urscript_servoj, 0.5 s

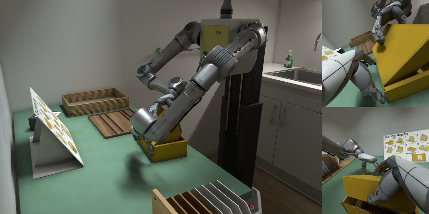R joints 47 25 -90 114 -18 -70 138, 505 140 940, 21 68 -70, 98 -14 17, 74, tips 11 6 134, 25 96 135, 7 97 135, -11 98 131. L joints 74 42 -121 55 -2 63 70, 621 184 865, -27 -14 -95, 6 98 -16, 101, tips 9 10 133, 24 -104 137, 7 -112 135, -12 -113 131. Torso joints 802. Base. Camera 1070 1127 1396, -46 -83 -33, -88 48 0
servoj([0.8251, 0.4337, -1.5696, 1.9825, -0.3227, -1.2176, 2.4070]) # right
rq_move(73) # right
set_thumb([0.011, 0.006, 0.134]) # right
set_index([0.025, 0.096, 0.135]) # right
set_middle([0.007, 0.097, 0.135]) # right
set_ring([-0.011, 0.098, 0.131]) # right
servoj([1.2833, 0.7375, -2.1204, 0.9650, -0.0284, 1.1018, 1.2155]) # left
rq_move(6) # left
set_thumb([0.009, 0.010, 0.133]) # left
set_index([0.024, -0.104, 0.137]) # left
set_middle([0.007, -0.112, 0.135]) # left
set_ring([-0.012, -0.113, 0.131]) # left
set_torso([0.802])
set_base([0.000, 0.000, 0.0000])

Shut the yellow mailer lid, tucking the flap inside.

servoj([0.7883, 0.4203, -1.5998, 1.9426, -0.3675, -1.1961, 2.4365]) # right
rq_move(107) # right
set_thumb([0.012, 0.010, 0.134]) # right
set_middle([0.007, 0.096, 0.135]) # right
set_ring([-0.011, 0.097, 0.131]) # right
servoj([1.2822, 0.7354, -2.1218, 0.9608, -0.0301, 1.1083, 1.2114]) # left
set_thumb([0.008, 0.010, 0.133]) # left
set_index([0.027, -0.104, 0.137]) # left
set_ring([-0.012, -0.114, 0.131]) # left
set_base([0.000, 0.000, 0.0001])
